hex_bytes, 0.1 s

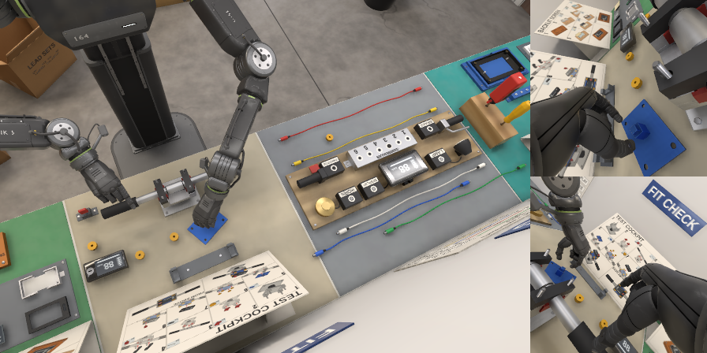R -287 844 295, 25 94 -22, 65 -33 -69, 56, tips 13 -8 104, 12 86 105, 5 36 61, -9 34 54, -18 33 48. L -80 954 269, 13 99 -11, 62 0 79, 18, tips 13 -17 104, 13 -59 105, 5 -36 62, -8 -34 55, -18 -32 50. Base. Camera 1015, 8 92 39, 100 -9 0

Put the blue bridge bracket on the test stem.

7847F37A776483075C4E580080080080080080080080780F800800800800800800800800800800800800BEF800800800800800800800800800800800800800800800800800800
